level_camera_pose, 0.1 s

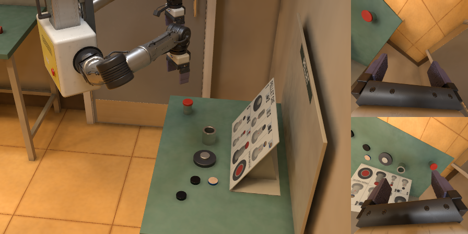R 18 990 1597, 0 100 0, -46 0 89, 94. L 5 985 1999, 0 100 0, -46 0 89, 94. Camera 2168, 1 60 80, 100 -1 0
R504748649500600500454500589094 L501746750500600500454500589094

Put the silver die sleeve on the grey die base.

R505749649
